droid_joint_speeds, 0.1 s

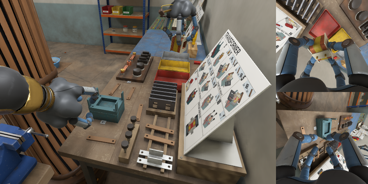R joints 89 64 -103 121 101 -72 -21, 476 -235 185, -6 70 -71, 66 56 50, 50, tips 0 -35 179, 34 0 179, 0 34 179, -35 0 179. L joints 52 93 -96 103 84 -82 53, 719 295 283, 11 6 -99, -99 -2 -11, 57, tips 0 38 178, 50 1 178, 0 -39 178, -47 0 179. Torso joints 466. Base. Camera 788 -573 542, -27 77 -58, 95 32 0

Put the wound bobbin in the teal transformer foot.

[-0.02, 0.05, 0.07, 0.05, 0.06, -0.02, 0.06, 0.75, 0.000, 0.000, 0.000, 0.000, 0.000, 0.000, 0.000, 0.000, 0.000, 0.000, 0.000, 0.000, -0.08, 0.15, 0.10, 0.45, 0.12, -0.03, -0.05, 0.78, 0.000, 0.000, 0.000, 0.000, 0.000, 0.000, 0.000, 0.000, 0.000, 0.000, 0.000, 0.000, -0.047, 0.000, 0.000, 0.00]
